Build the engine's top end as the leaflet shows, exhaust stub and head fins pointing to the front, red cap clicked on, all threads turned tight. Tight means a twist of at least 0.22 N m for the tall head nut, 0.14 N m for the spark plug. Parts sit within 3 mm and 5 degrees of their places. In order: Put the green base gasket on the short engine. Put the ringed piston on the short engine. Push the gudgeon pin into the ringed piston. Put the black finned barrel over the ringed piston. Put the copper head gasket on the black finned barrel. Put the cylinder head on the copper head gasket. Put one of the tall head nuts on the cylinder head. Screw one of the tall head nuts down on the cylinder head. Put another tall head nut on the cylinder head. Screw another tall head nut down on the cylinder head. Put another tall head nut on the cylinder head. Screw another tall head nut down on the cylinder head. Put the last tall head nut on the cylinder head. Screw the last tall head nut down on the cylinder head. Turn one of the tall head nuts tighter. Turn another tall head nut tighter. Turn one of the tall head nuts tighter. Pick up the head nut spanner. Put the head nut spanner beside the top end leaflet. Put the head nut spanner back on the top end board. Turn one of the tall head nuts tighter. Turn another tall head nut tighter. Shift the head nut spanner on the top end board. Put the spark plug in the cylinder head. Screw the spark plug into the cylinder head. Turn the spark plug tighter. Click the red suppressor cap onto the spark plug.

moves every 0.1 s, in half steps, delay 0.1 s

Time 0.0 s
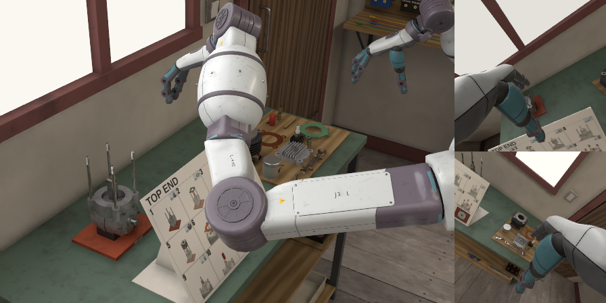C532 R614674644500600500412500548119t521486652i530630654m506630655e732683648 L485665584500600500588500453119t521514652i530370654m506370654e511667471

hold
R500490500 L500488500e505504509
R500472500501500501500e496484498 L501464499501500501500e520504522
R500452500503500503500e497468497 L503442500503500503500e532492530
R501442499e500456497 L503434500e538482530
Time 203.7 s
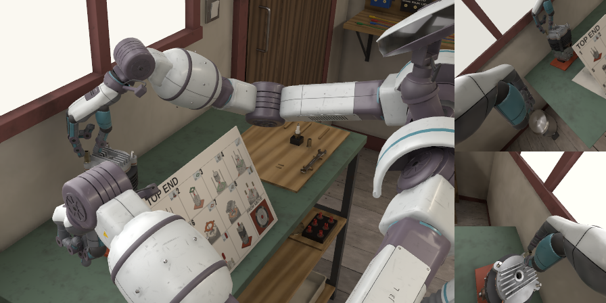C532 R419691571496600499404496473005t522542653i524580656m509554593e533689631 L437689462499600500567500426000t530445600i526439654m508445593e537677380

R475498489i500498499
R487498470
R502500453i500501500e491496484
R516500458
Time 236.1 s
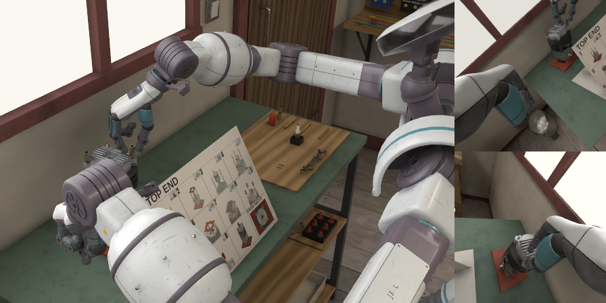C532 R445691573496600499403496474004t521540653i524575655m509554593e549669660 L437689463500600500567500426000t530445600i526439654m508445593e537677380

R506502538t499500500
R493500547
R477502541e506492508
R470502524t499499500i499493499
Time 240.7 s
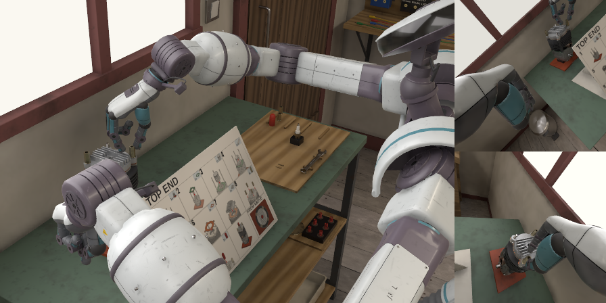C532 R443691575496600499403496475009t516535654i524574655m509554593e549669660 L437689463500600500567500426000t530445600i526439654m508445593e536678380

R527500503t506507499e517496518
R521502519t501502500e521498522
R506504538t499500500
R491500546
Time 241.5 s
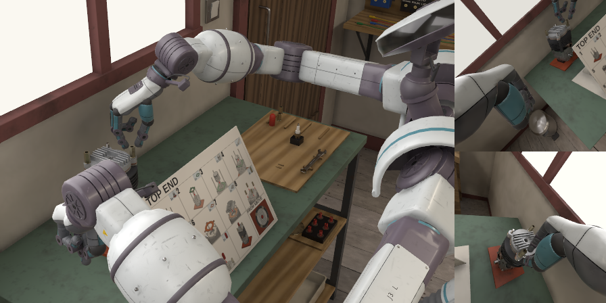C532 R443691581496600498403496474003t522542653i524575655m509554593e552669664 L437689463499600500567500426000t530445600i526439654m508445593e536678380

R495498461
R507498453
R522500463
R529502480t508507499
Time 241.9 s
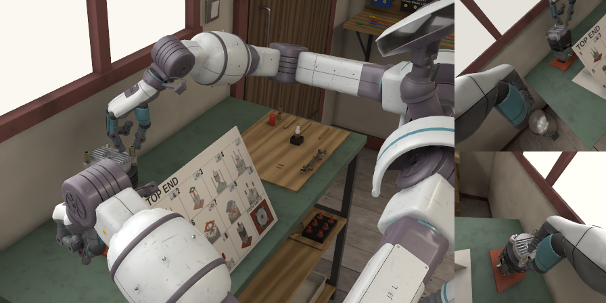C532 R443691575496600499403496475009t516535654i524575655m509554593e549669660 L437689463500600500567500426000t530445600i526439654m508445593e536678380

R527502503t506507499e517496518
R521500519t501502500
R506500538t499500500
R491500546
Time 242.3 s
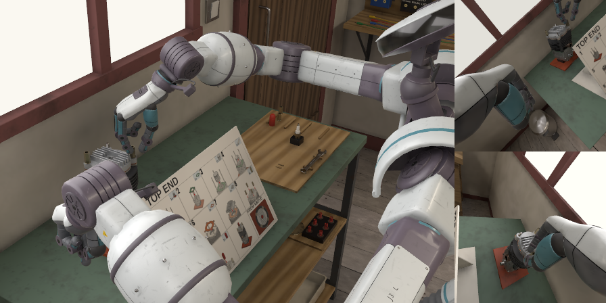C532 R447691575496600499403495475001t523543653i524575655m509554593e551669663 L437689462500600500567500426000t530445600i526439654m508445593e537678380

R477502541t499499500
R470502527
R473500500i500495498
R480498480i500499499
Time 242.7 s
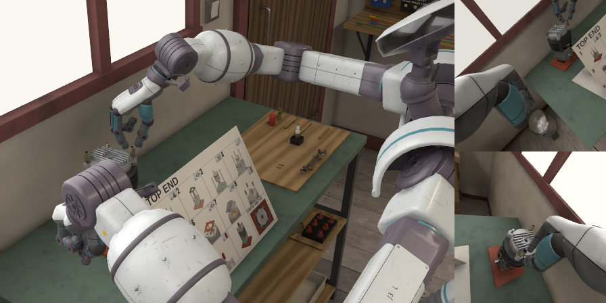C532 R443691581496600498403496474003t522542653i524575655m509554593e552670664 L437689463500600500567500426000t530445600i526439654m508445593e536678380

R495498461
R507500453i500501501
R522500463e496496496
R527502479t509507499
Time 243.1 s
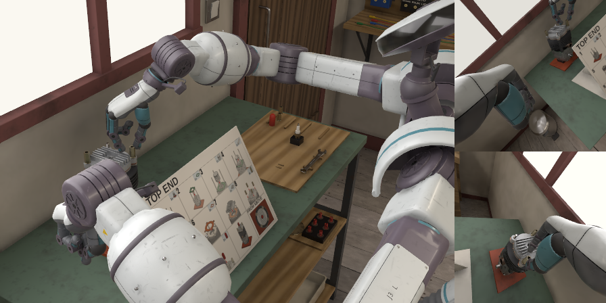C532 R443691575496600499403496475009t515535654i524575655m509554593e549669660 L437689463500600500567500426000t530445600i526439654m508445593e536678380

R518500495t506507499
R508500500t501502500
Rt499500500
hold
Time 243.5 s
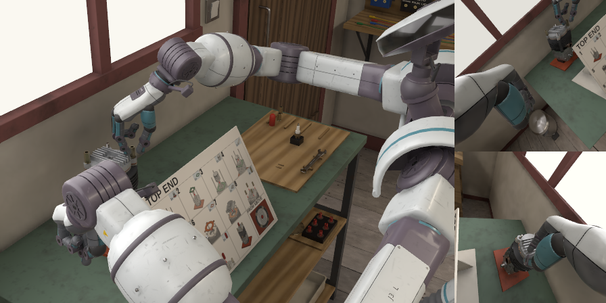C532 R446691573496600499403495474001t523543653i524575655m509554593e549669661 L437689463499600500567500426000t530445600i526439654m508445593e537678380

Rt499499500
hold
R504500504
R512500514
R510502528
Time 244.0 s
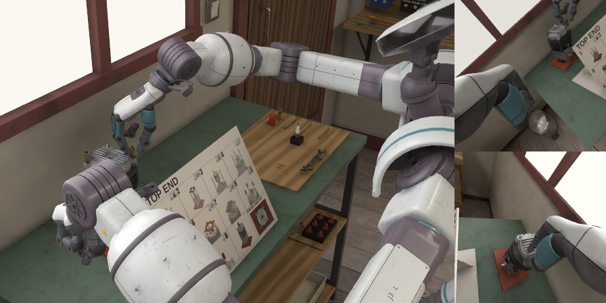C532 R446691573496600499403496474002t522542653i524575655m509554593e550669661 L437689463500600500567500426000t530445600i526439654m508445593e536678380

R499502543
R485502543
R472502537
R471502514i500493498
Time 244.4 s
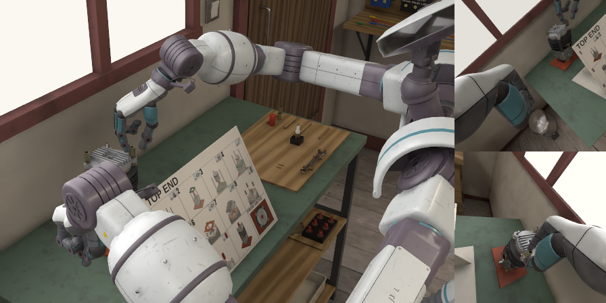C532 R446691579495600499404495474005t522542653i524581656m509554593e553670664 L437689462499600500567500426000t530445600i526439654m508445593e537678380

R474500490
R486498468i500500499
R502498450i500501500e481490483
R516500458e491492492
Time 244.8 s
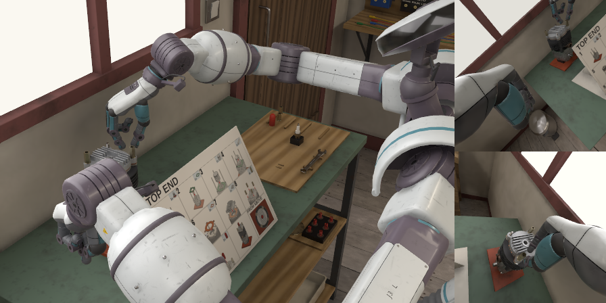C532 R441691579496600498403496474003t520540653i524574654m509554593e550670661 L437689463499600499567500426000t530445600i526439654m508445593e536678380

R528500472t508505500
R529500491t509508499
R526502510t503504499
R513502528t500501500
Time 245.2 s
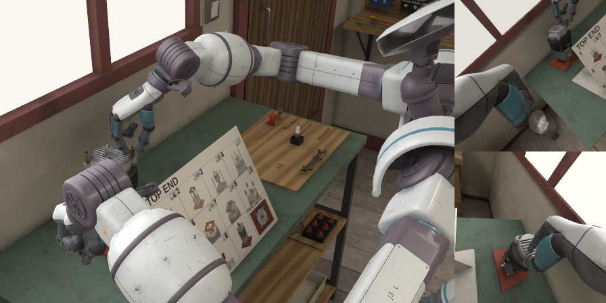C532 R446691573496600499403496474003t522541653i524575655m509554593e550669661 L437689463499600500567500426000t530445600i526439654m508445593e537678380

R498500544t499499500
R484500545
R471500538t499499500
R468502520i499494499
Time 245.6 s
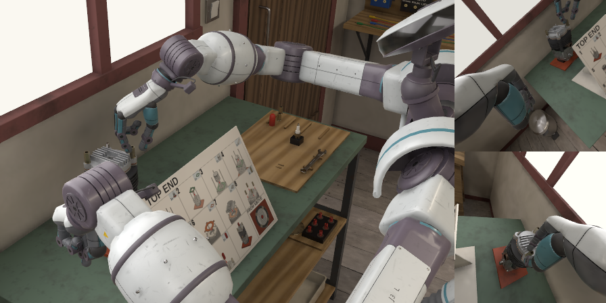C532 R446691577495600498404495473005t522542653i525580656m509554593e552670664 L437689461499600500567500426000t530445600i526439654m508445593e537678379

R474502493
R486500471
R503498452
R517498457e490494491
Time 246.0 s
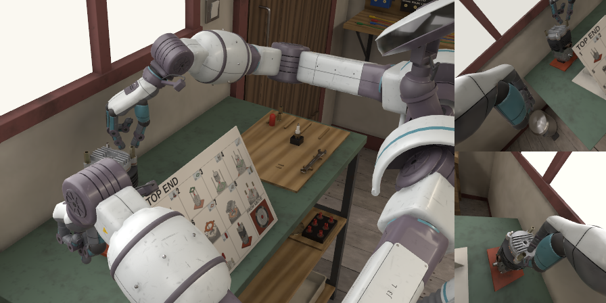C532 R441691579496600498403496474004t520540653i524575655m509554593e550670661 L437689463500600499567500426000t530445600i526439654m508445593e536678380

R528500472t508504500
R525500487t510508499
R513500498t503503500
Rt500501500
